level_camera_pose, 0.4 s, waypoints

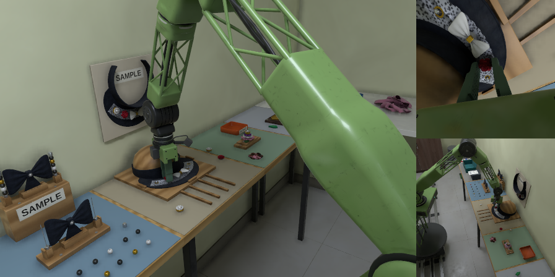R -159 537 942, 0 100 0, 47 0 -88, 25. Base. Camera 558, -2 38 92, 100 4 0
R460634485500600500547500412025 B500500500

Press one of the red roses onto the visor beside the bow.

R460639485500600500547500412000
